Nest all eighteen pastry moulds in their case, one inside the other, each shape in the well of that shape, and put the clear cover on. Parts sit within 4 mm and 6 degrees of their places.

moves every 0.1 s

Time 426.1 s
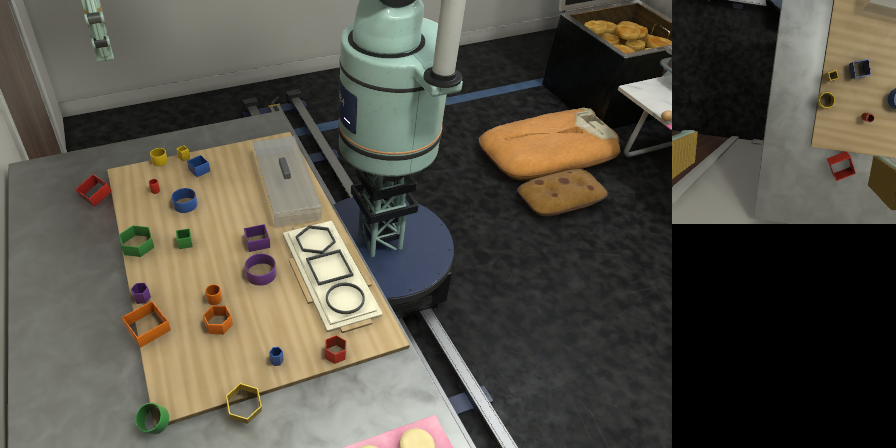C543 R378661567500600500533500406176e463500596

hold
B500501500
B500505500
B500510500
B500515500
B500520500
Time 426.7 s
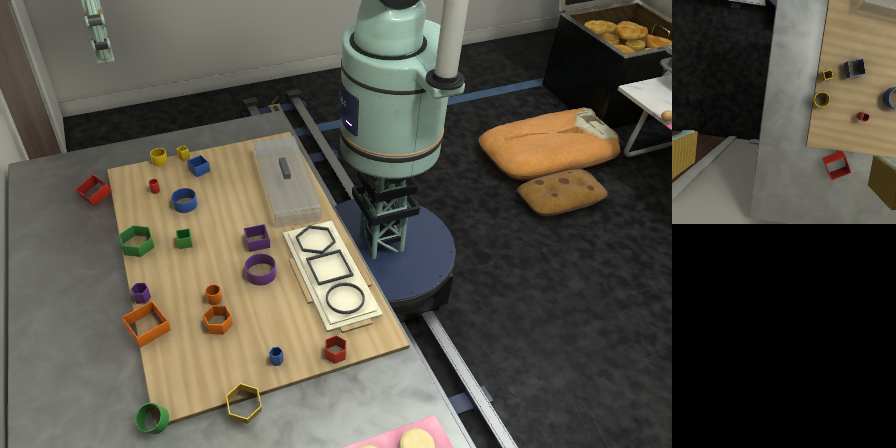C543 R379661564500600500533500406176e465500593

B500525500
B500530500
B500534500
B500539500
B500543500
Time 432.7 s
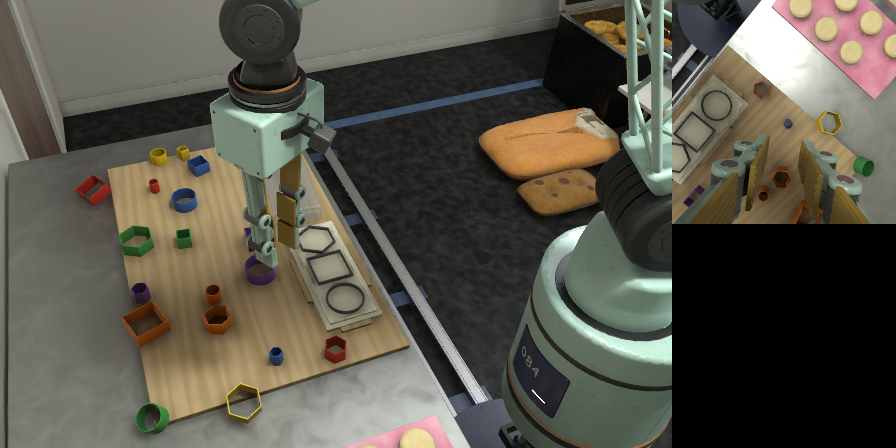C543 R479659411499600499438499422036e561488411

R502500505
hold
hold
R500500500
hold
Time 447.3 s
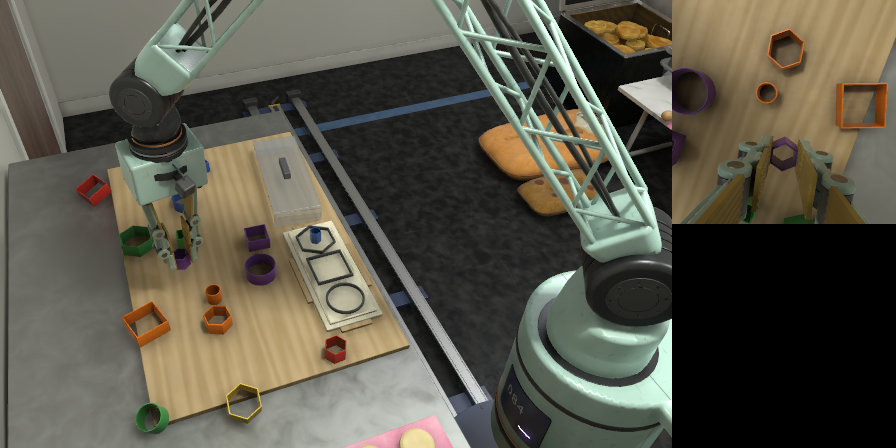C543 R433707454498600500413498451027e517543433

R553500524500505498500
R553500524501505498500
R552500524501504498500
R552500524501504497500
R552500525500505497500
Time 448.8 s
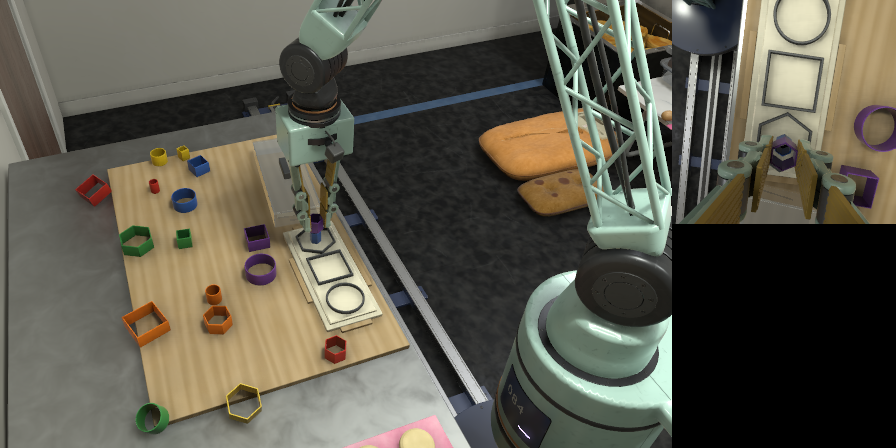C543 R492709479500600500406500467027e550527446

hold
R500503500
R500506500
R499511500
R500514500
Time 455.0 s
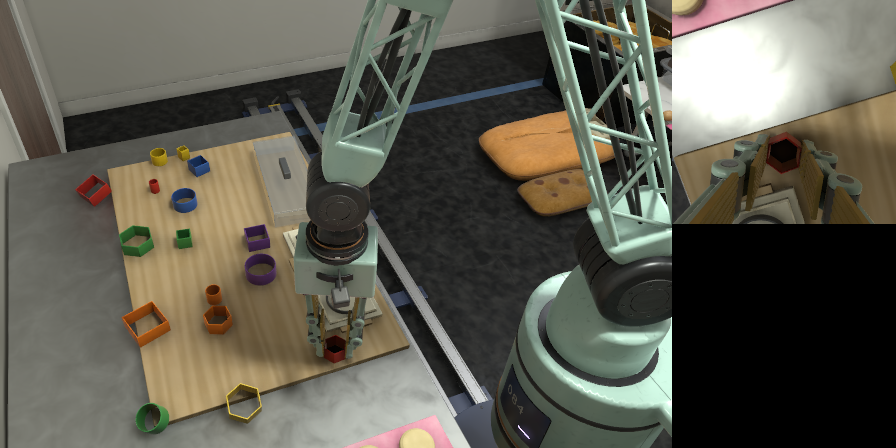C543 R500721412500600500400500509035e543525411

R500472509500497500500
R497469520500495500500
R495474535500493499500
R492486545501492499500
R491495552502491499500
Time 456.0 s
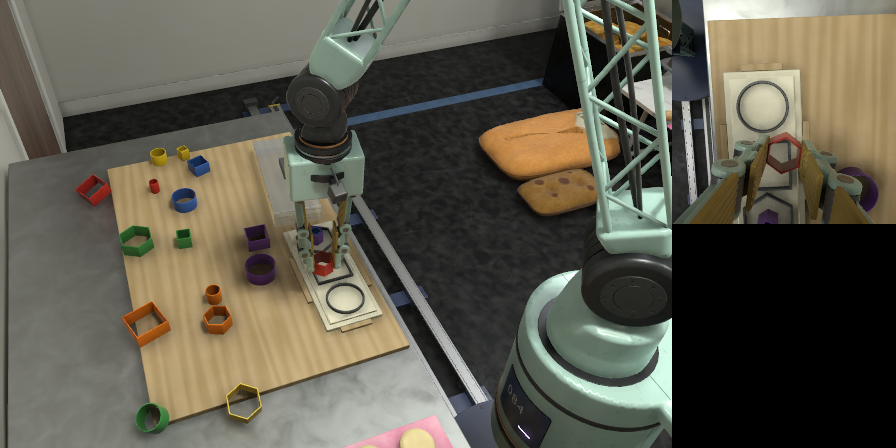C543 R495706452499600498402499483035e555522432

R492502553503491500500
R492503550503491500500
R493503543503492499500
R495503535503494499500
R496505524503497500500
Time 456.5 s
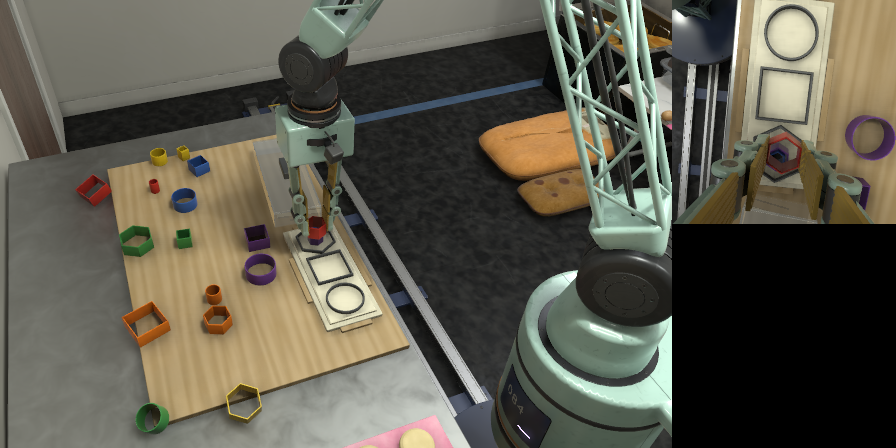C543 R492707476500600498405499468035e551526444

R499506514
R500503506502499500500
hold
hold
hold
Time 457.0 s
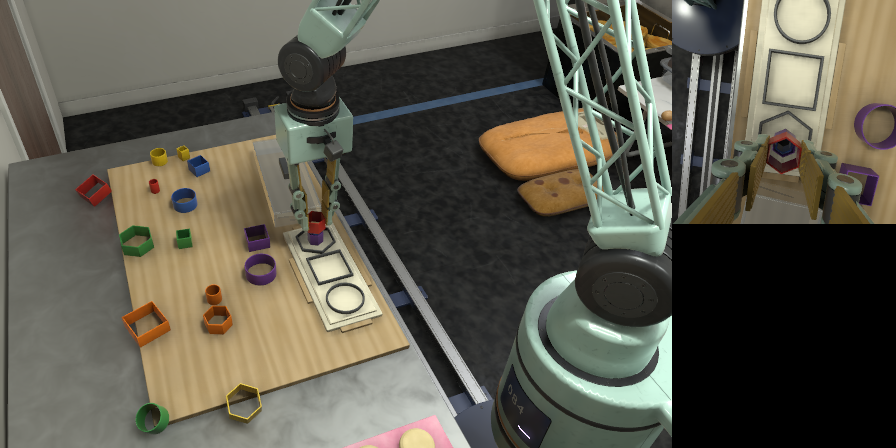C543 R492709479500600500406500467035e550527446

R500504499
R500507499
R499511500
R500513500
R500515500
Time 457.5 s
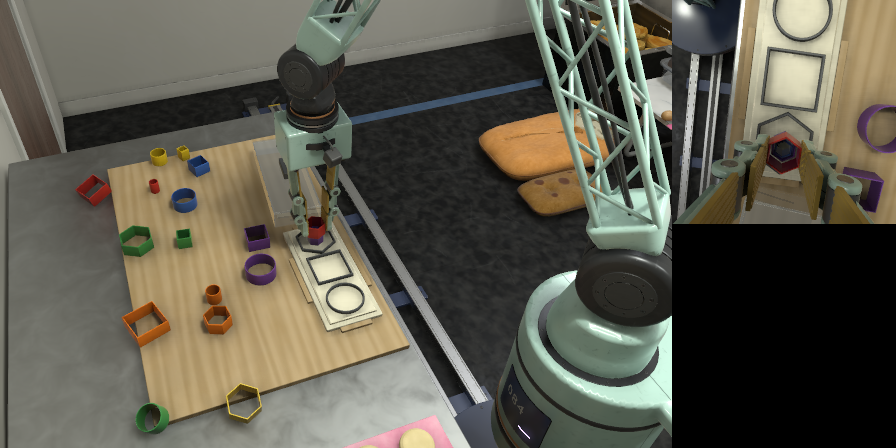C543 R492713479501600500406501467035e546529448

R500514500
R500511500
R500507500
hold
hold
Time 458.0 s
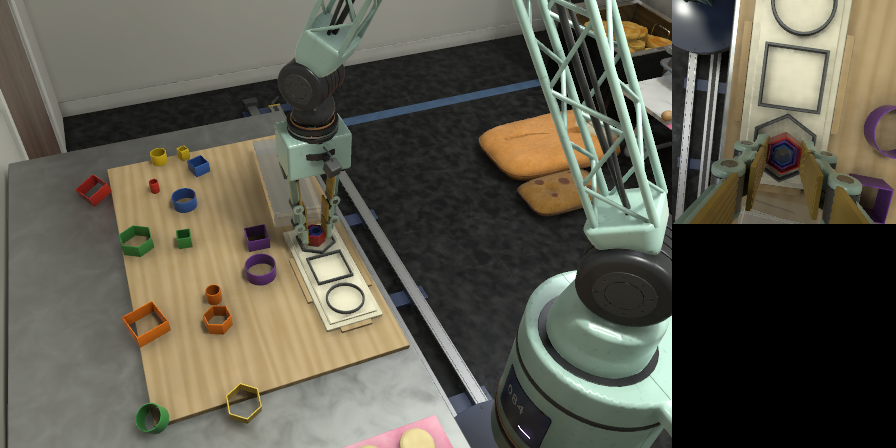C543 R492717479500600500406500467035e543531450

R500501500500500501510
hold
R500501500500500500500
hold
R500500500
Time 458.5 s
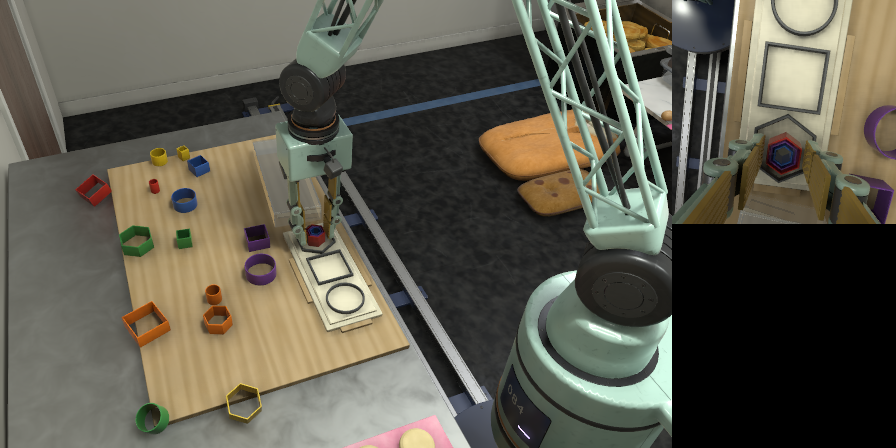C543 R492718479500600500406500467046e543531450

hold
R500498500
R500491500
R498483497500500500514
R488480485500499500500
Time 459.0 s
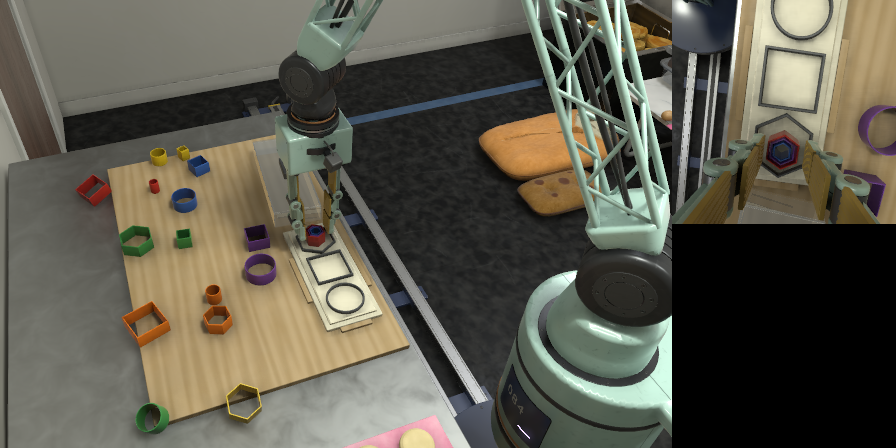C543 R491713478500600500406500467046e546529448

R476483471500498500500
R468489460500497499500
R465495457500497500500
R464500456499497500500
R464500456498497501500
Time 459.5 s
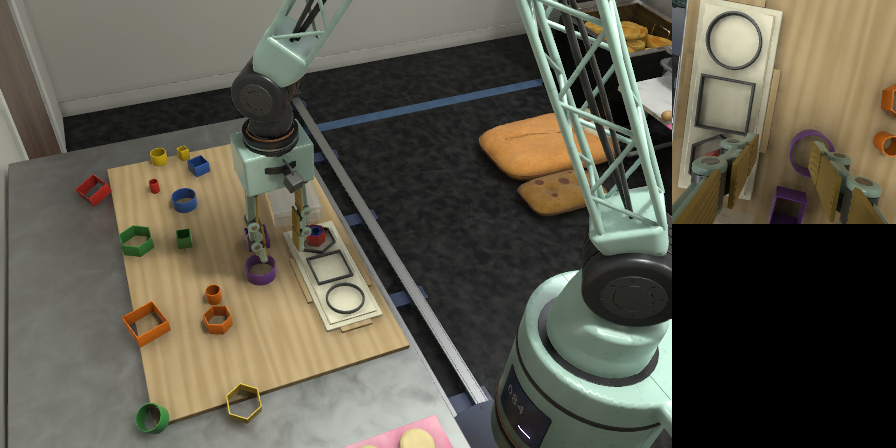C543 R474709458501600502407502462060e540529436

R464500456498496501500
R465501456498496501500
R464502456498497501500
R465502457498497501500
R470503462
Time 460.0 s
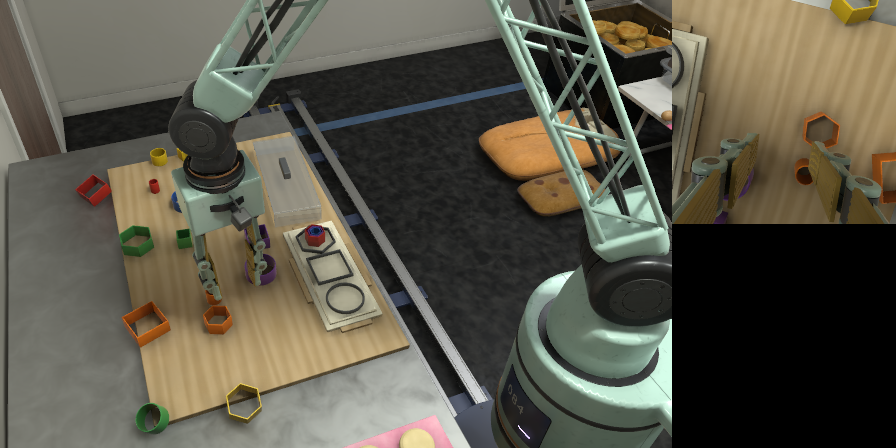C543 R454709436502600502410502457060e529533424

R475504470498498502500
R483505480
R490505488
R496503495
hold
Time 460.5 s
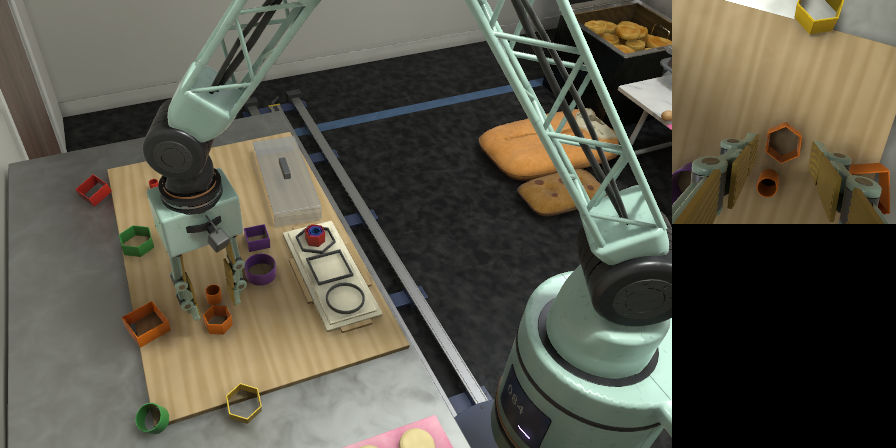C543 R448711429500600501410501456060e524536420

hold
hold
R500506500499499500500
R500513500
R500520500
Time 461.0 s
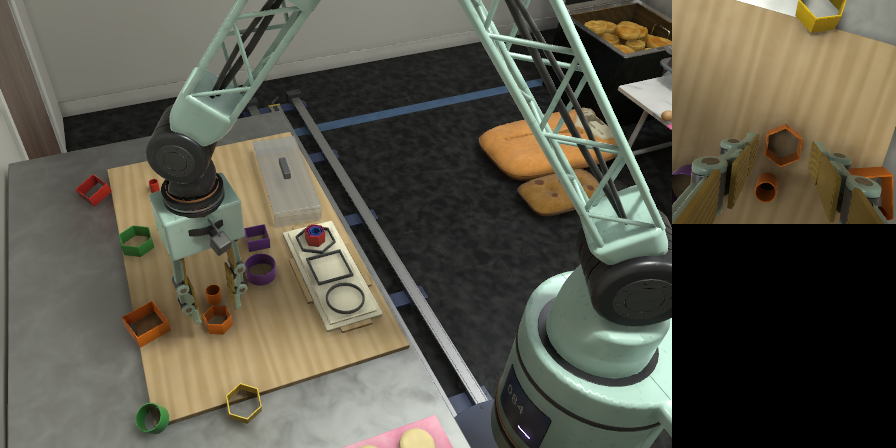C543 R448714429500600500411500455060e522537421

R500521500
R500518500
R500511500
R501505500
hold
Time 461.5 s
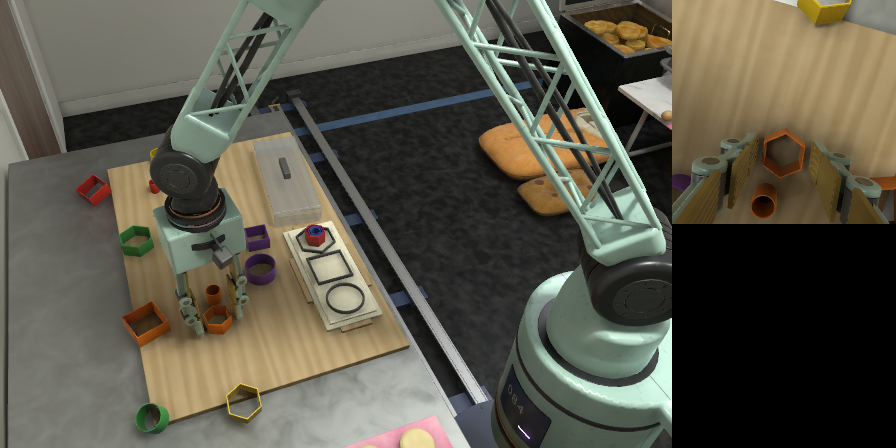C543 R448721429500600500411500455060e517541421

hold
R500499500500500500476
hold
hold
hold
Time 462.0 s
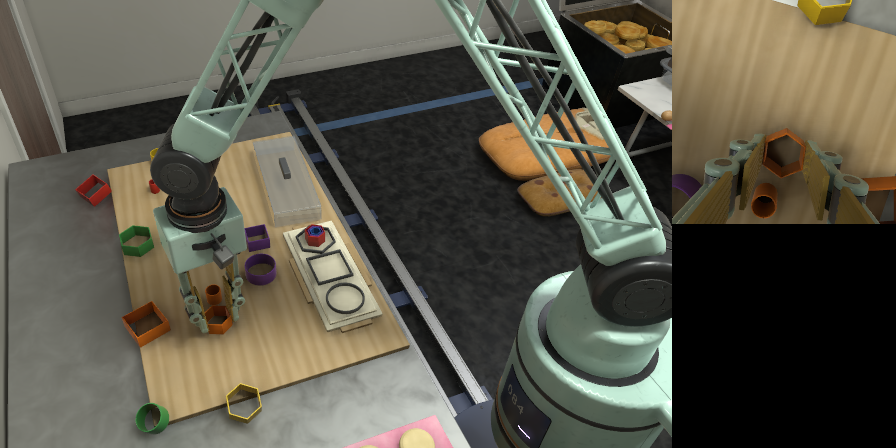C543 R448721429500600500411500455043e517541421

hold
hold
hold
R500500500500500500490
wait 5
R500493500
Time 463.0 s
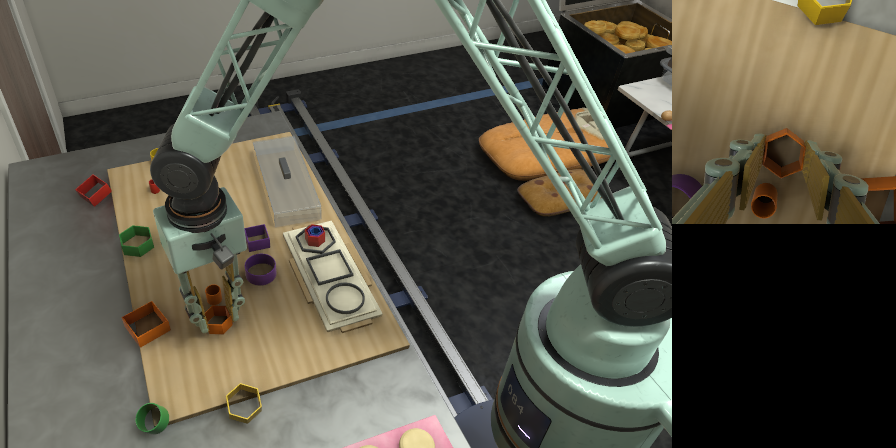C543 R448721429500600500411500455043e517541421

R501483501
R505471506
R511467514500501500500
R521474525500502500500
R528486535500503499500
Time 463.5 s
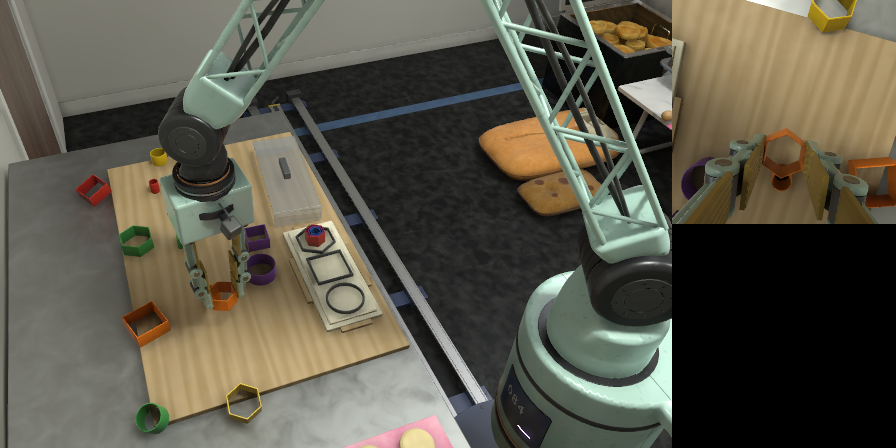C543 R451709433499600500410499456043e529533423

R532495540500503499500
R533498541501503498500
R533500541502503498500
R533500541502503498500
R534501542502503499500
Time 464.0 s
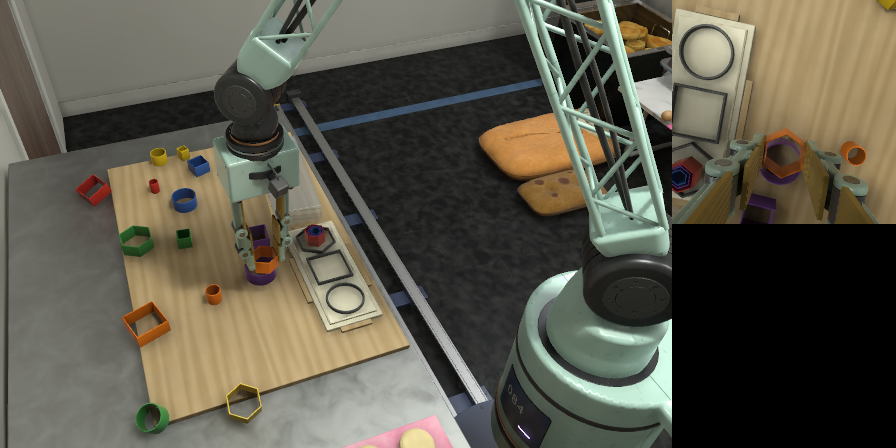C543 R470707455499600499408499461043e540529433

R533501541501503499500
R532501541502503498500
R532501539502503498500
R527503533
R522504527502502498500
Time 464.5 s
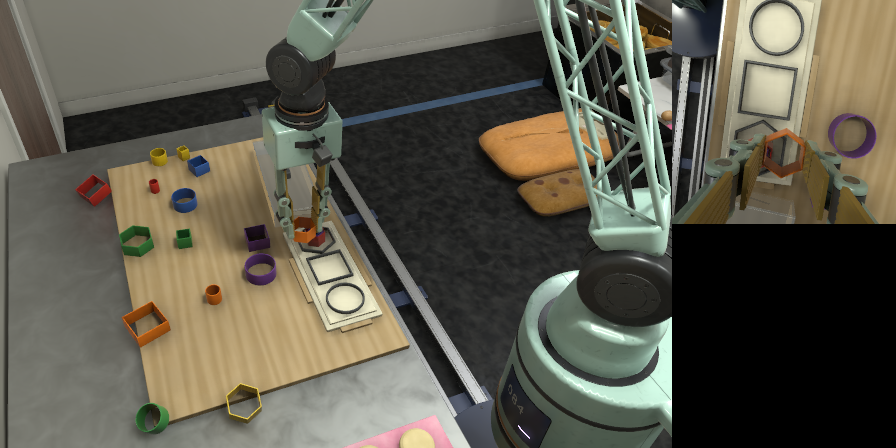C543 R487707474498600498406498466043e549526443

R514505518
R508504511
R503503504
hold
hold
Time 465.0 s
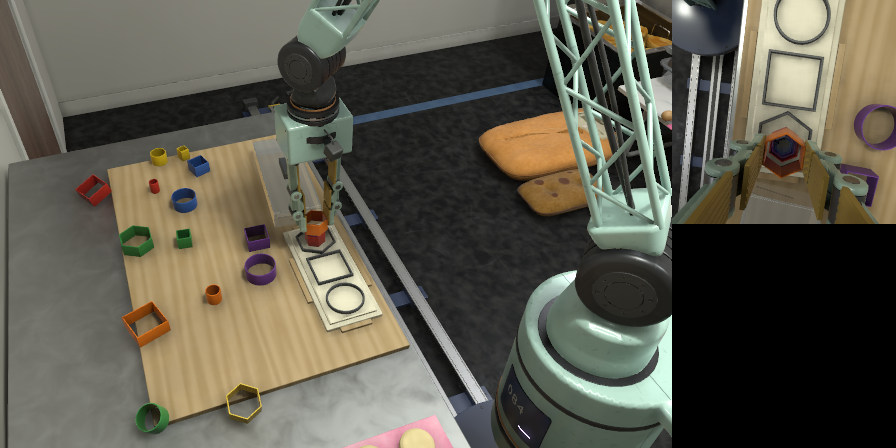C543 R492709479500600500406500467043e550527446

hold
R500503500
R500507500
R500511500
R500514500
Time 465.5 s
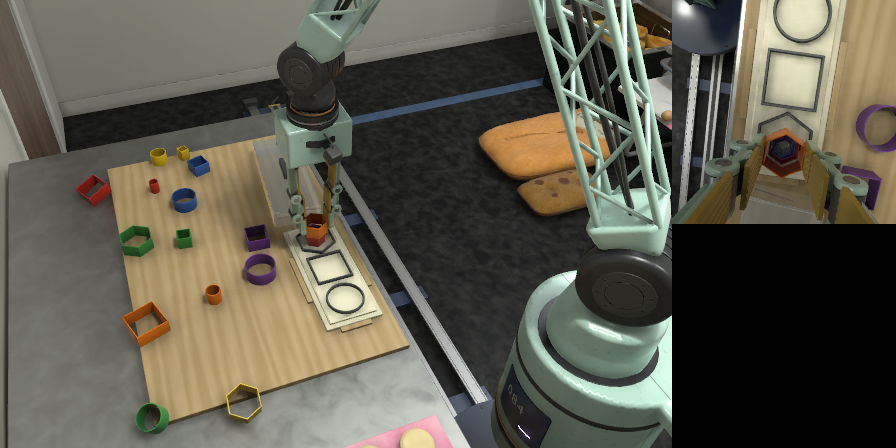C543 R492711479501600500406501467043e548528447

R500515500500500501500
R500514500
R501510499
R500507500
R500503500
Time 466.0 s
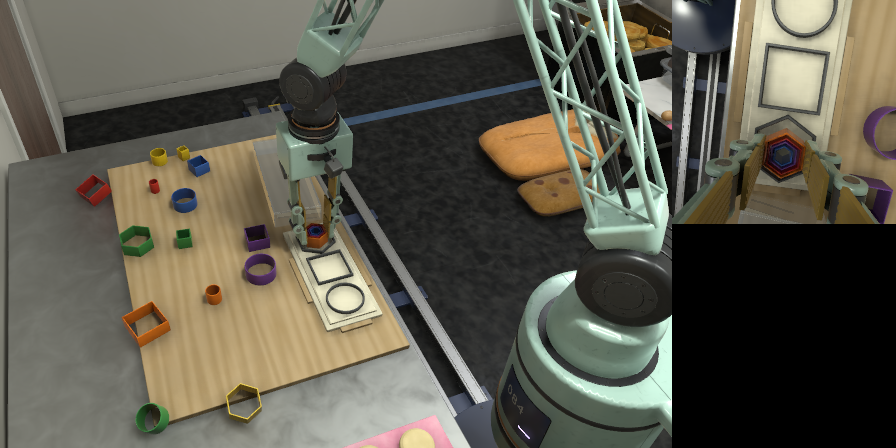C543 R492717479500600500406500467043e543530450

hold
hold
R500500500
hold
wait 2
R500500500500500500511
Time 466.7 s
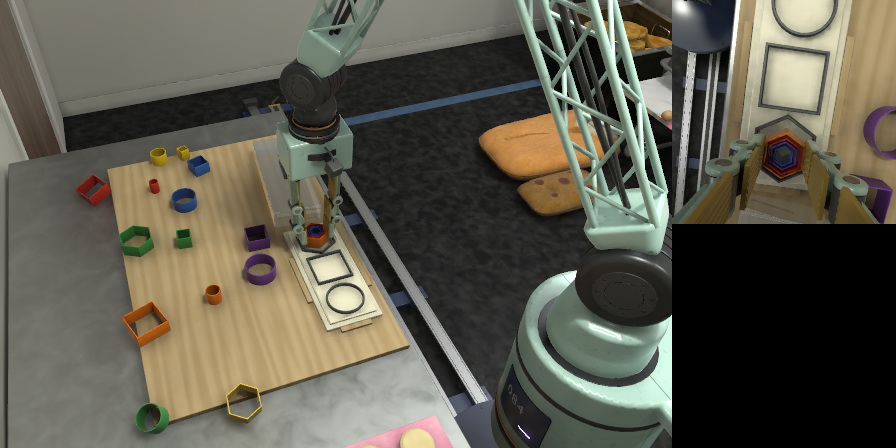C543 R492717479500600500406500467043e543530450

hold
hold
hold
R500497500
R500489500
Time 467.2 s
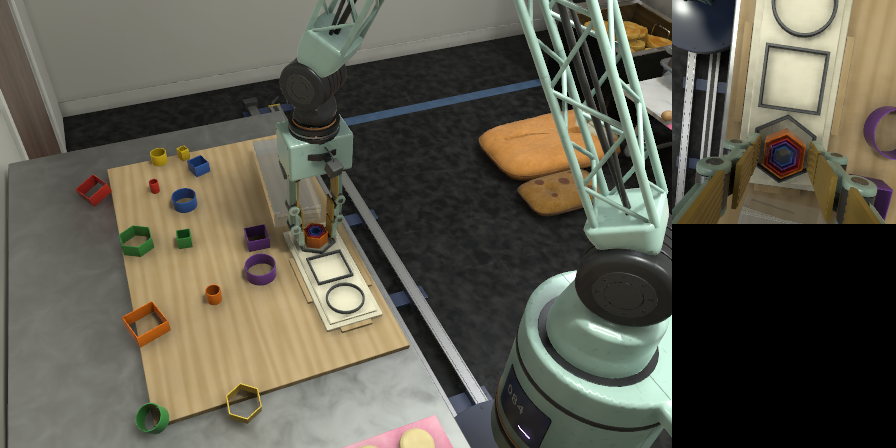C543 R492717479500600500406500467054e544530449

R498483493501500500514
R494481477502501501500
R490485460503501501500
R488490450504501501500
R486496447504501502500
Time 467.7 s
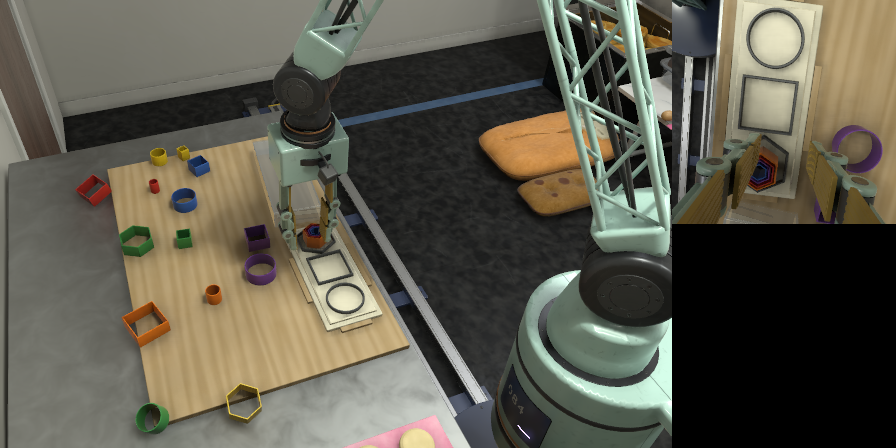C543 R488709465498600505405500468054e548525436

R487500446503501502500
R488501446502501502500
R486501445502501502500
R487500445502501502500
R487501445502501502500
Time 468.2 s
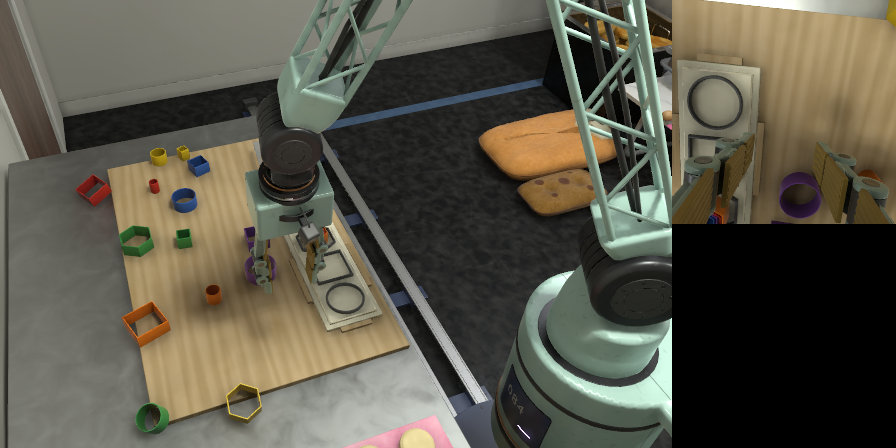C543 R480709437496599514404500470068e545525418

R487501445501501502500
R487501445501501502500
R487501446502501502500
R487502446502501502500
R488502446502501502500
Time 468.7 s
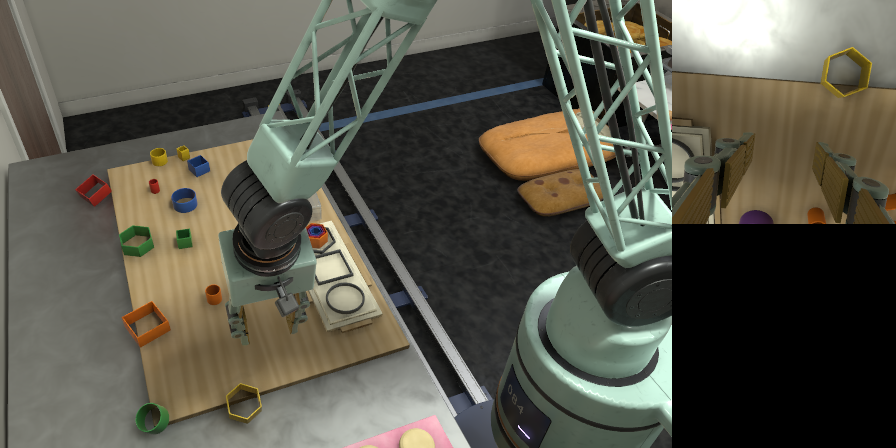C543 R472709409493597522404499473068e541527400

R487502446501501502500
R488504449501501502500
R489505457501501501500
R492507467500500501500
R494508480499500501500
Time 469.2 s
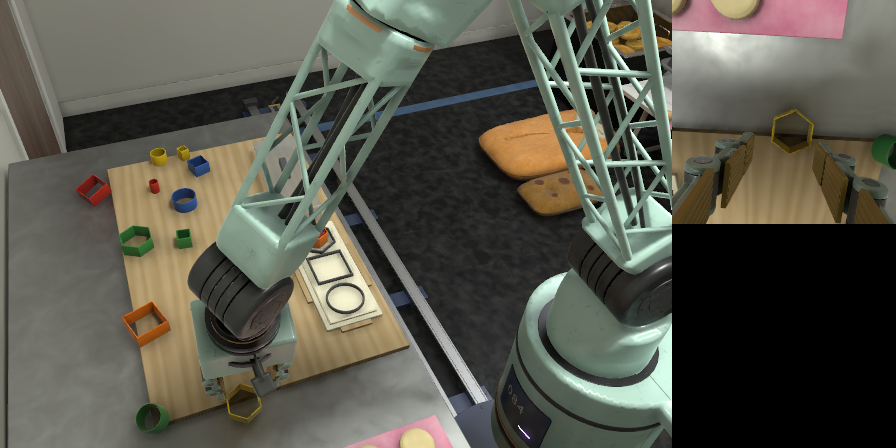C543 R465710385491596528403499475068e535532384

R497507490499500501500
hold
hold
hold
hold
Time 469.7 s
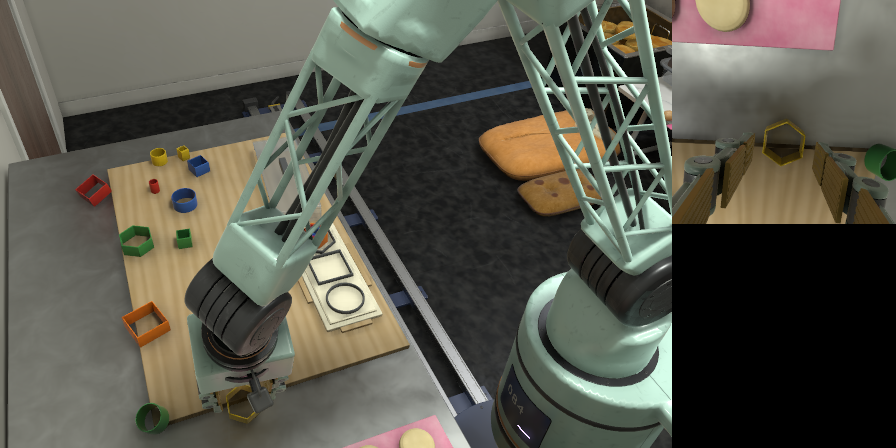C543 R464712383491596527403498475068e534533382

R500506501
R499512503
R497519505
R497520506500499500500
R498518504
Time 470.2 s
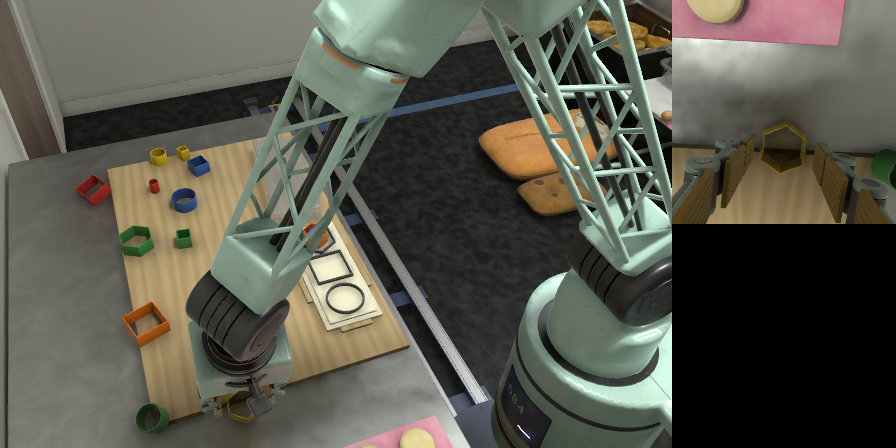C543 R464719385491596527403498474068e528536382

R499511502
R500504501
hold
hold
R500500500500500500476
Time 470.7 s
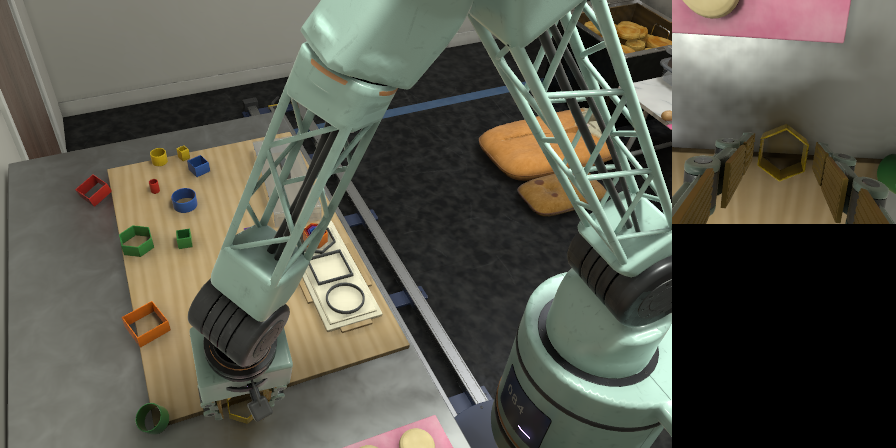C543 R463722385490596527403498474068e526538381

hold
hold
hold
hold
hold
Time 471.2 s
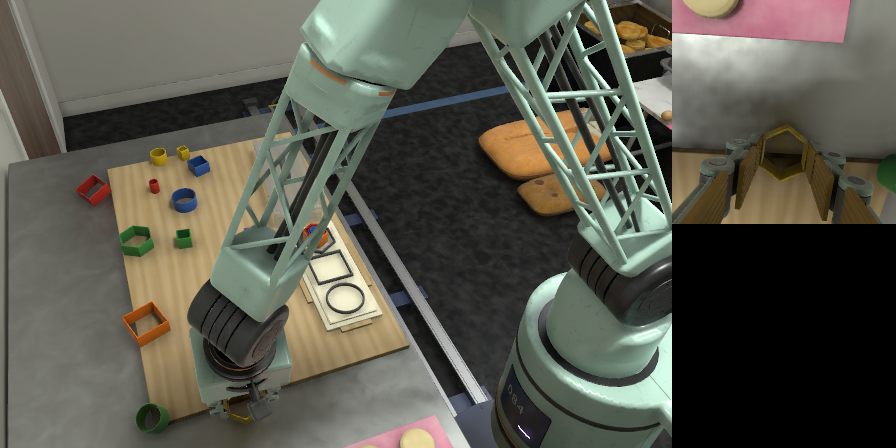C543 R463722385491596527403498474049e526538381

hold
R500500500500500500492
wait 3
R500500500500500500504
hold
hold
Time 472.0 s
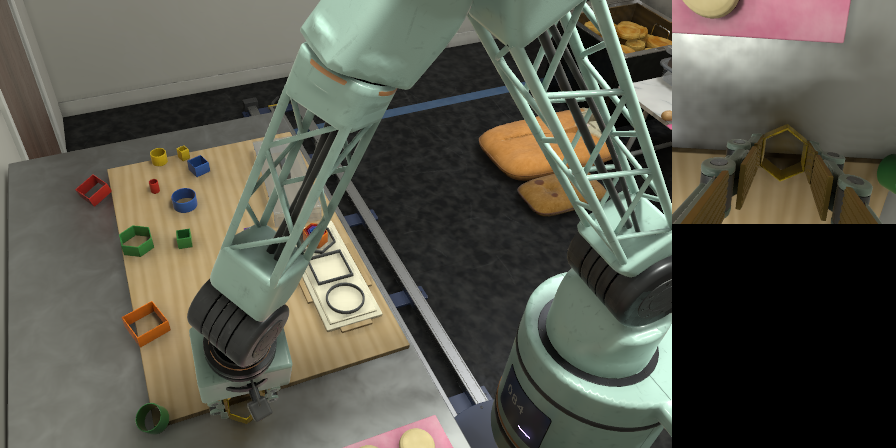C543 R463722385491596527403498474048e526538381

R500491500
R501481502
R504469512499499499500
R506465524497499499500
R511472539496500498500
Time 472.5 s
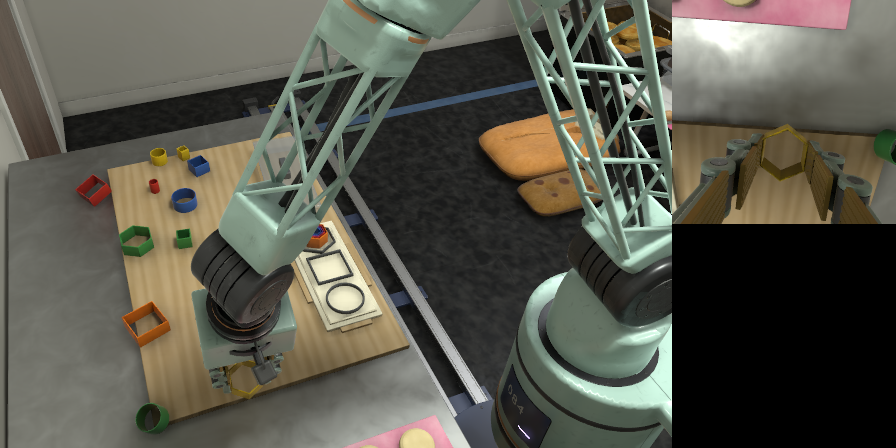C543 R466709392490597524404497473048e536531388

R513484549496499498500
R513495554497499497500
R514497555497499497500
R514500554497500498500
R515500555498499498500
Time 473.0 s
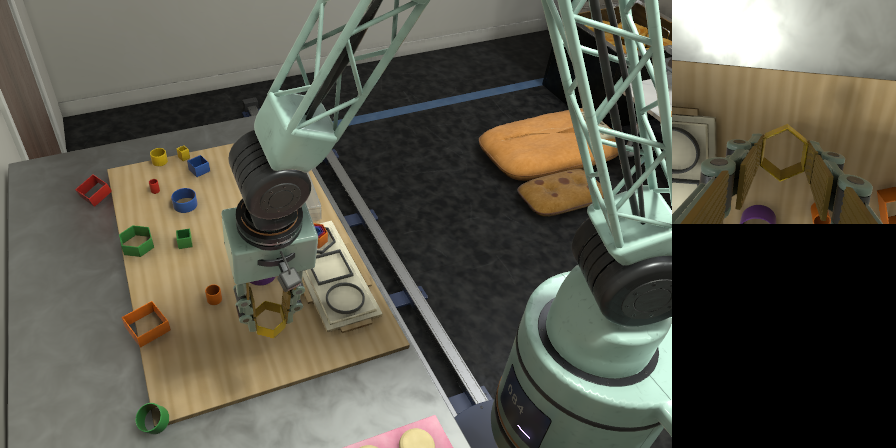C543 R474706420493599514404498471048e544525407

R514500555498499498500
R514500555498499497500
R514500554498499497500
R514500554499499497500
R515500554499499498500
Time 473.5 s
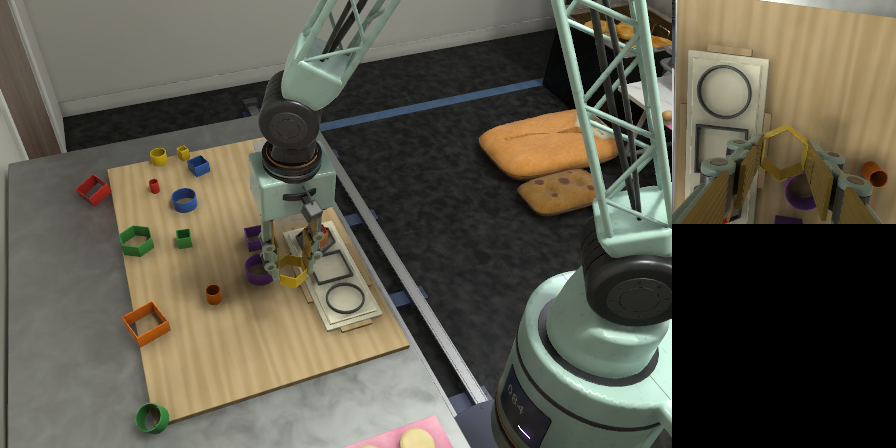C543 R482706448496600506405498469048e548524425

R515500555499499498500
R514500555498499497500
R513501553498499497500
R512503546499500497500
R510504537500500498500
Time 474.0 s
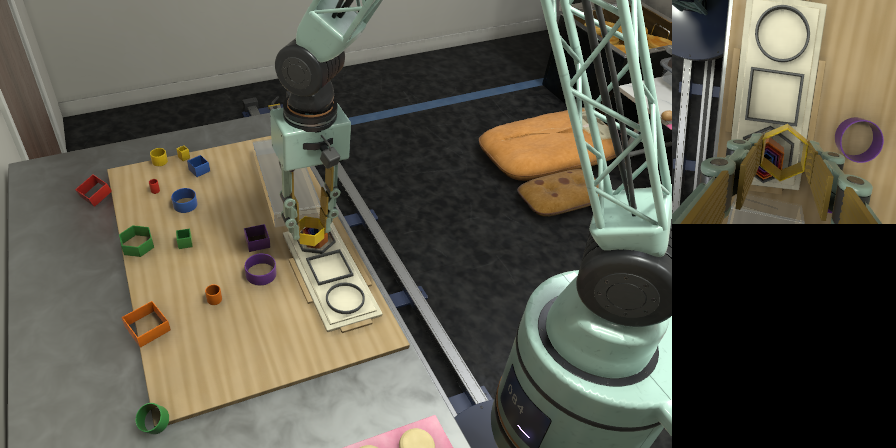C543 R490707474498600499405498467048e551525442

R507505525
R504505515
R501503506
hold
hold
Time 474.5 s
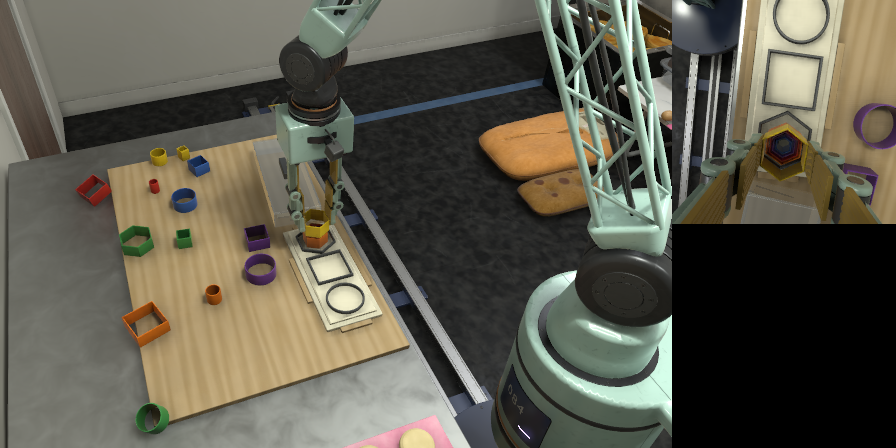C543 R492708479500600500406500467048e550526446

hold
hold
R500503500
R500506500
R500511500
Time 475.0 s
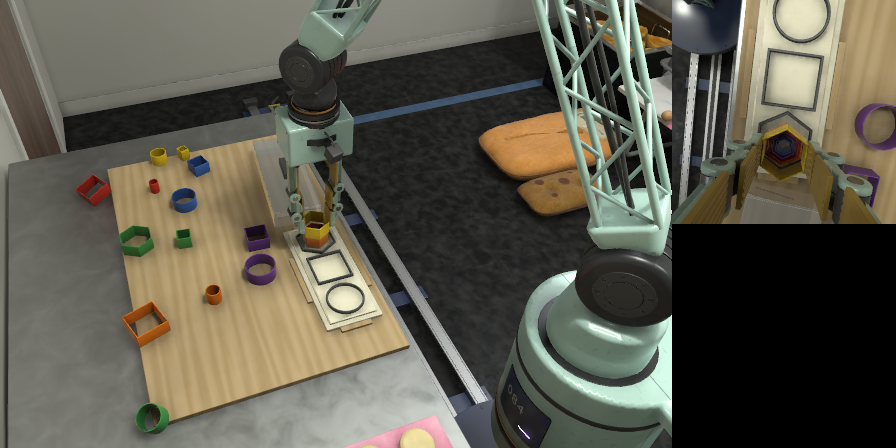C543 R492710479500600500406500467049e549527446

R500514500
R499516500
R500514500
R500510500
R500506500
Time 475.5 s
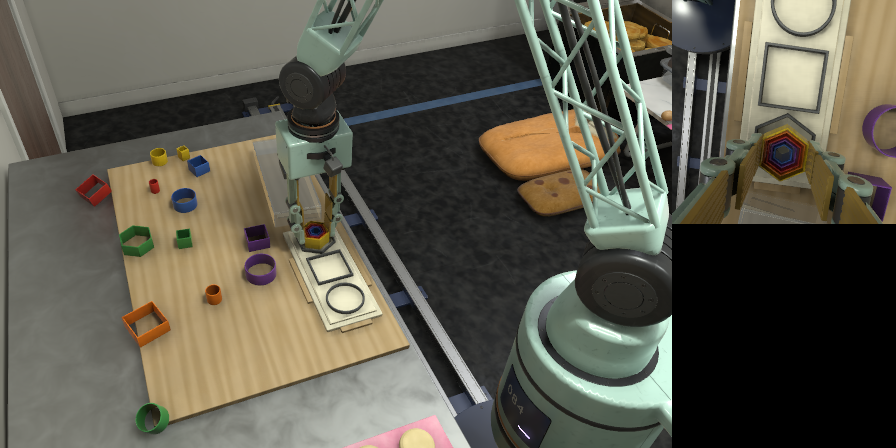C543 R492717479500600500406500467049e544530449

R500503499
hold
R500502500500500500490
hold
hold
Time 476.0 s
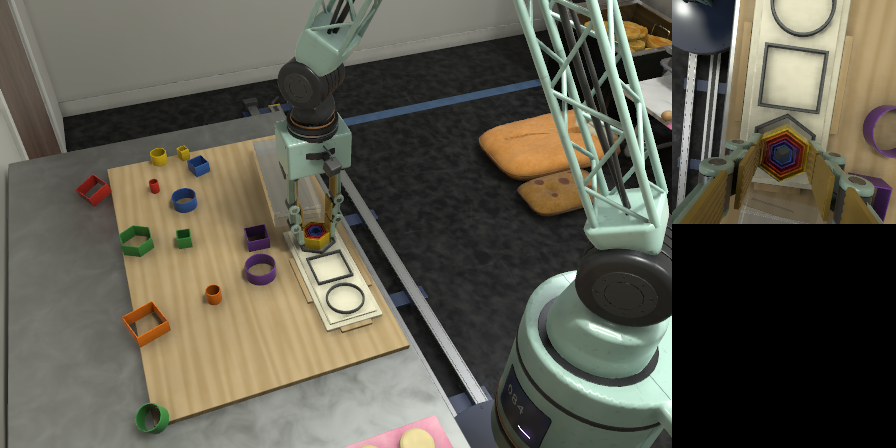C543 R492717479500600500406500467051e543530450

hold
hold
R500500500500500500500
hold
hold
hold
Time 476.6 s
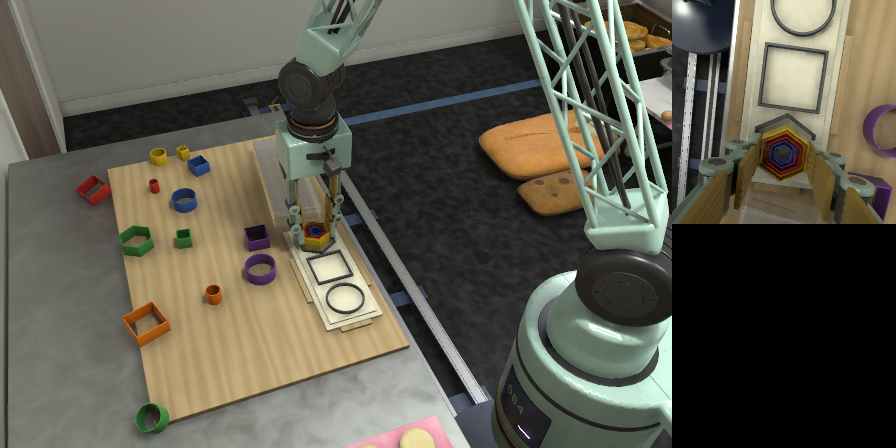C543 R492717479500600500406500467051e543530449

R500500500500500500511
hold
hold
hold
R500497500
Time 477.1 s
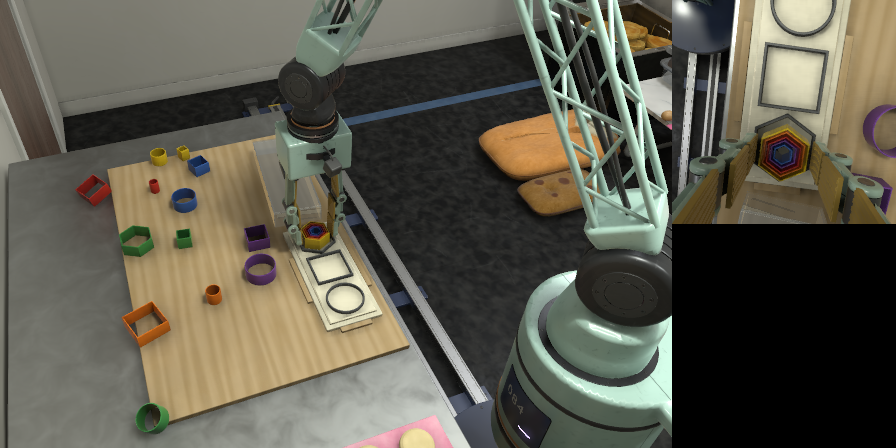C543 R492717479500600500406500467062e543530450

R500490500
R493483499500499500514
R475482499
R457486499
R447492499
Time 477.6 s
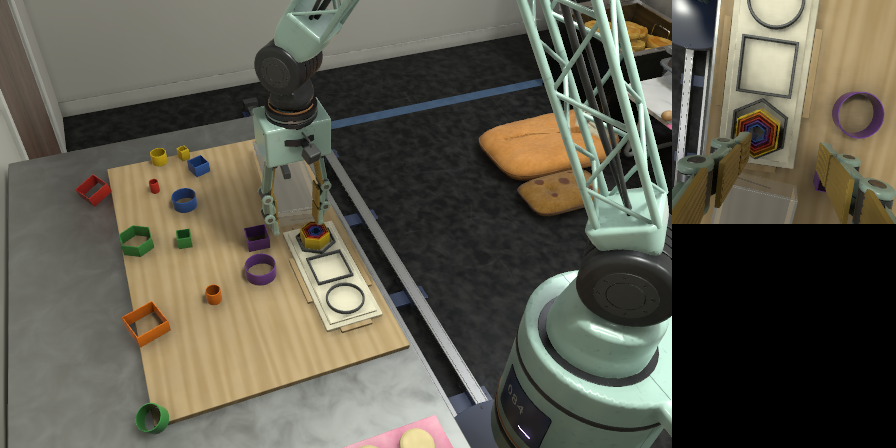C543 R480709479501600500406501467076e544529446

R444497499
R442500499
R442501499
R443501499
R443501499
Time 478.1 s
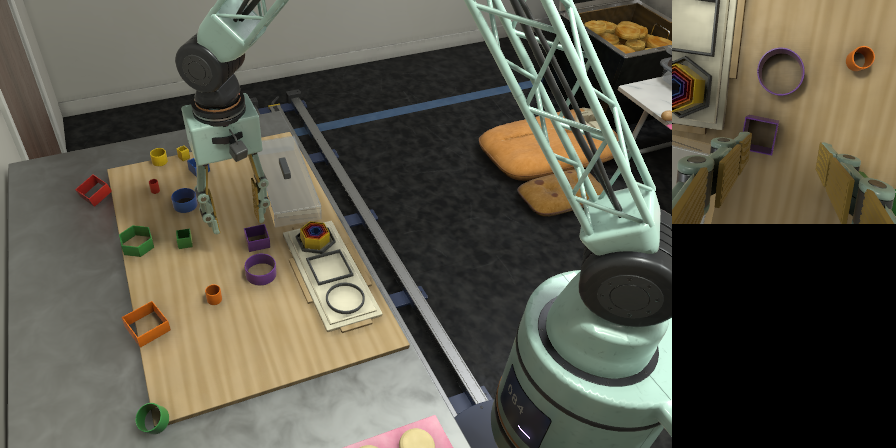C543 R453709480502600500406502467076e527539447

R443501498500499503500
R442501498
R443501499
R442502499
R443502499
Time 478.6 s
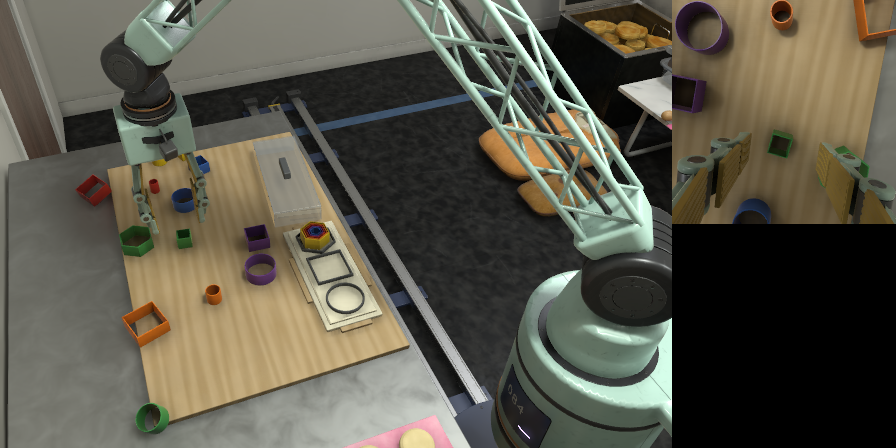C543 R421709480502600500406502466076e510552448

R446502499
R454504500
R464505499
R477506499500499502500
R487504500
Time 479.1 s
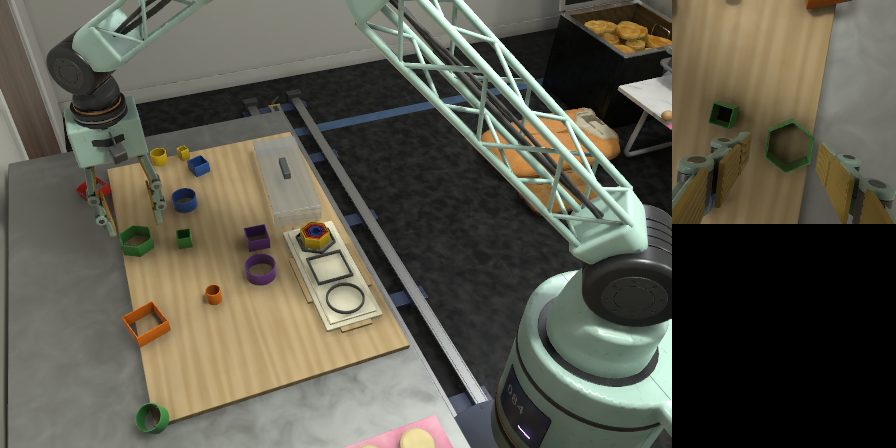C543 R402710480502600500406502465076e497564449

R495503500
R498501500
hold
hold
R500506500
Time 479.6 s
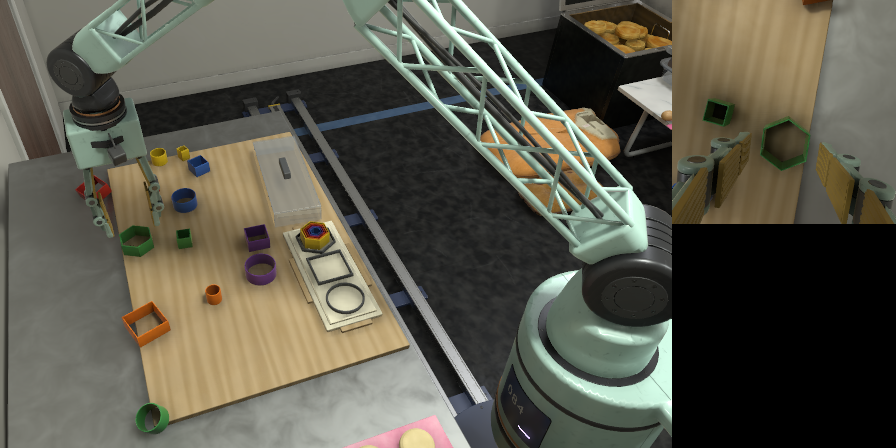C543 R401711480500600500406500465076e496564449

R499513499
R498520499
R499521500
R500517500
R500512500
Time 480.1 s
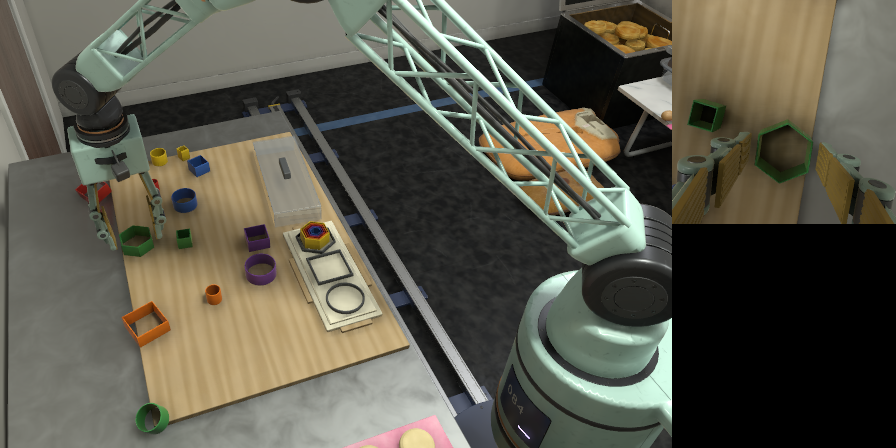C543 R401720480501600500406501465076e493569450

hold
R500501500
hold
R500500500500500501476
hold
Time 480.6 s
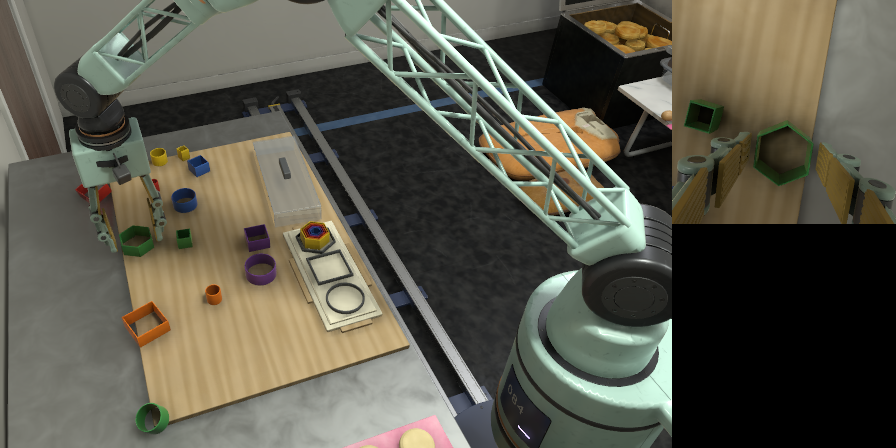C543 R401721480500600500406500465076e493569450

R500500500500500500500
hold
hold
hold
hold
